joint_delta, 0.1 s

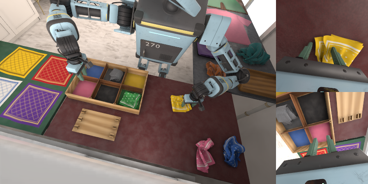R joints 141 74 -116 115 98 -88 -50, 419 -390 213, 1 1 -100, 100 -1 1, 30. L joints 50 58 -50 130 56 -99 -108, 334 289 18, -2 8 -100, 23 -97 -8, 62. Torso joints 444. Base. Camera 785 -43 793, -51 -4 -86, -22 97 9

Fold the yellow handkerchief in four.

R500500500500500500500500 L502495496496497494500500 B500500500
